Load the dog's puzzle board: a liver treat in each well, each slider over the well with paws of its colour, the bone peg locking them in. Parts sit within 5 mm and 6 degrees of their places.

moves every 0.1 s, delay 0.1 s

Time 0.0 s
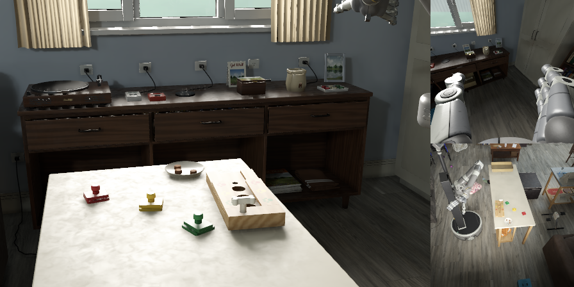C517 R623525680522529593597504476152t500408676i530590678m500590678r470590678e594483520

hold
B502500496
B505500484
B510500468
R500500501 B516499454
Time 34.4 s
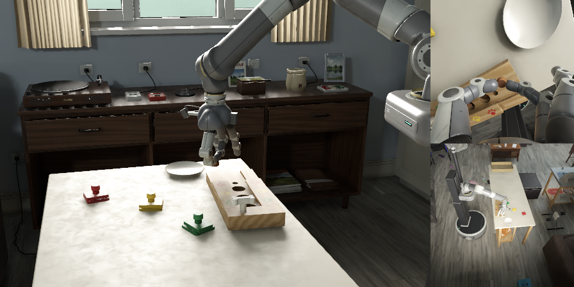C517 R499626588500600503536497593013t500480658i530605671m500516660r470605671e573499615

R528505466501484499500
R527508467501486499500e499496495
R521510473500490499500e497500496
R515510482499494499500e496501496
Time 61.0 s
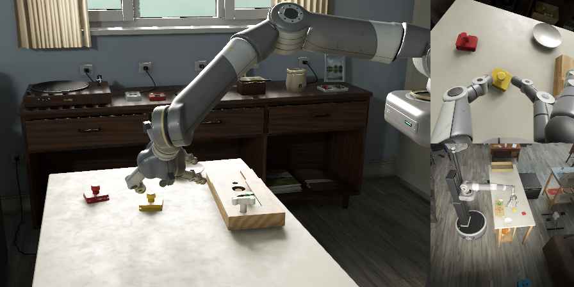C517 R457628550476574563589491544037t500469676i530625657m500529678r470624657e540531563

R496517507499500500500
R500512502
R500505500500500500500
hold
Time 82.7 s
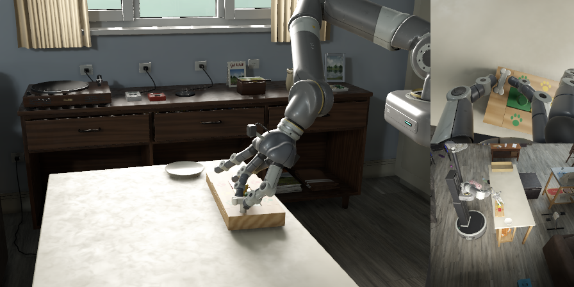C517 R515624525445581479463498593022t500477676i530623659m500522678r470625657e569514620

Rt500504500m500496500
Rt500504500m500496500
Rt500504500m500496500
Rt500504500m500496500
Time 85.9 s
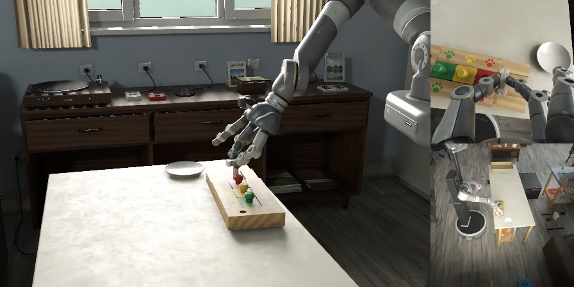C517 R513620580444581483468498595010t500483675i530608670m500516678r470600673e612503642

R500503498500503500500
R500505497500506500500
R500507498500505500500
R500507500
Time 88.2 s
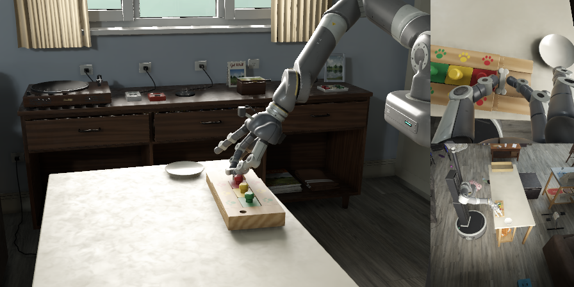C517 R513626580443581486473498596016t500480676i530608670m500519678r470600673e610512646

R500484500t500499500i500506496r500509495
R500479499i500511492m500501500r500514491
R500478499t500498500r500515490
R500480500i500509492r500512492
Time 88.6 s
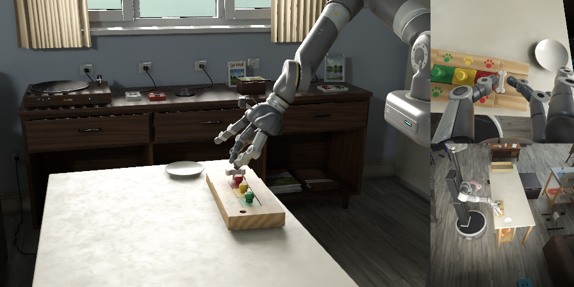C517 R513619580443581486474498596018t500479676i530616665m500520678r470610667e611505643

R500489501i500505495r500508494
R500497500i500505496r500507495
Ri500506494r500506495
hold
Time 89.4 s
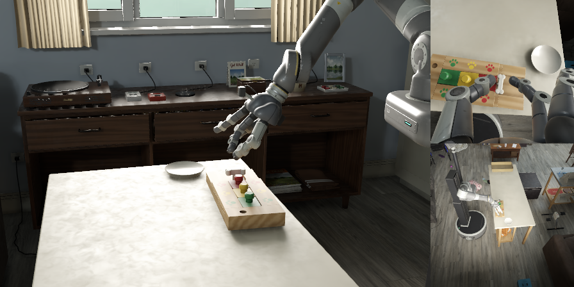C517 R512612580442580485474498596034t500471676i530619662m500528678r470624657e614498640

R490465497496500509500t500485500i500506494
R489470497497499508500
R489478497498499506500
R493488498
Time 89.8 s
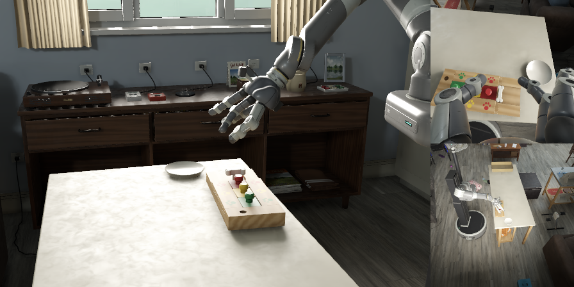C517 R506597578433572482473499596068t500453676i530619662m500545678r470624657e621495640

R498496499499500501500
hold
hold
hold
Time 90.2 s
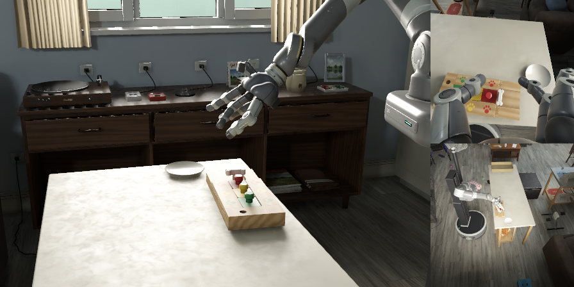C517 R506596578432571481473500596069t500453676i530619662m500545678r470624657e622495640

hold
hold
hold
hold
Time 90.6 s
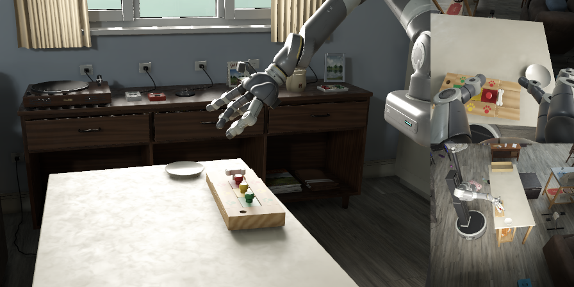C517 R506596578432571481473500596069t500453676i530619662m500545678r470624657e622495640

hold
hold
hold
hold
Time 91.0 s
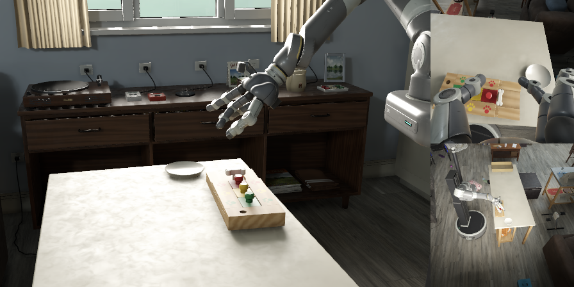C517 R506596578432571481473500596069t500453676i530619662m500545678r470624657e622495640

done
